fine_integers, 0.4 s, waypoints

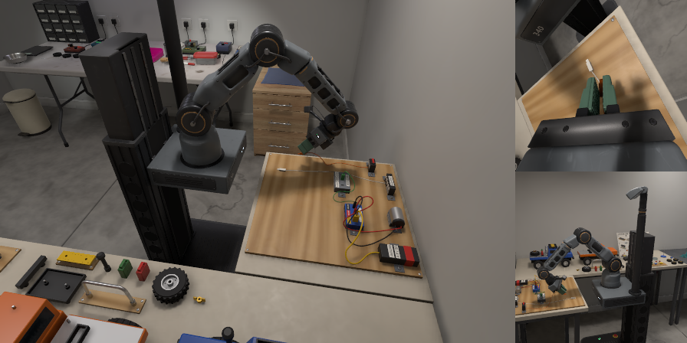R 419 79 85, -65 -2 -76, 31 90 -30, 10. Base. Camera 428 -839 707, -15 76 -63, 98 19 -1
41855,7871,8530,-5328,-23845,2309,992,0,0,0

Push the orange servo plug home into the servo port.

46506,6912,10358,-10334,-25192,3359,0,-1,0,-2
